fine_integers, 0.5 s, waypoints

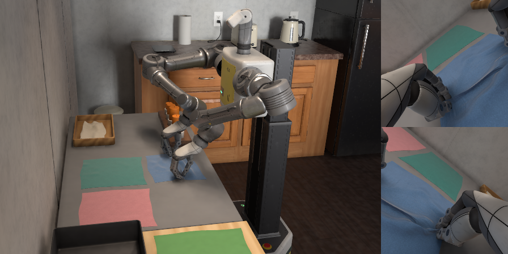R 421 181 19, 1 -1 -100, 100 0 1, 0, tips 17 40 135, 26 54 136, 10 57 137, -11 52 132. L 409 371 15, 2 0 -100, -100 0 -2, 0, tips 18 -45 132, 24 -60 134, 6 -62 134, -11 -59 131. Base. Camera 728 1896 853, -21 -90 -38, -98 21 3
42107,18136,1888,22112,22149,65,0,1676,4037,13534,2571,5356,13556,991,5703,13695,-1125,5168,13153,40901,37145,1474,-22087,22126,-219,4,1771,-4455,13238,2395,-6000,13406,649,-6158,13416,-1109,-5934,13141,0,0,0

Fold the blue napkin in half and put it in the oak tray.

42129,18138,1792,22104,22144,64,0,2275,8534,11135,1823,2987,12365,507,4131,12834,-1126,5161,13153,40959,37155,1563,-22104,22131,-199,0,2146,-7750,11526,2144,-4036,12573,591,-4948,12955,-1108,-5585,13146,-6,-5,-1
